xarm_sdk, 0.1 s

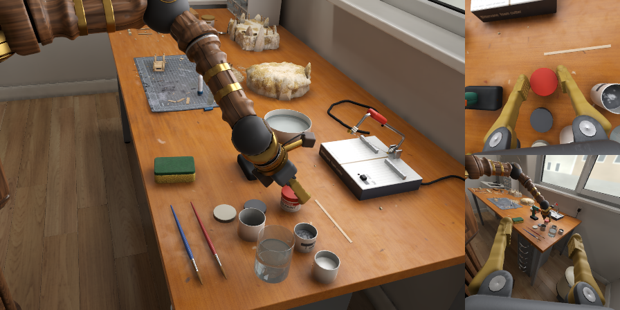R 421 -102 319, 6 100 -7, 99 -7 -8, 100. L 549 515 53, 33 51 -80, 84 -54 0, 49. Camera 714 -181 608, -34 75 -57, 89 45 6
right.set_servo_cartesian([420.5, -102.1, 319.2, -130.0, -84.0, 36.2])
right.set_gripper_position(850)
left.set_servo_cartesian([549.1, 514.8, 52.9, 179.8, -37.1, 57.3])
left.set_gripper_position(419)

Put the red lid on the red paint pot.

right.set_servo_cartesian([420.8, -101.8, 319.1, -130.6, -84.0, 36.7])
left.set_servo_cartesian([548.6, 514.8, 49.7, 180.2, -36.6, 57.1])
left.set_gripper_position(505)
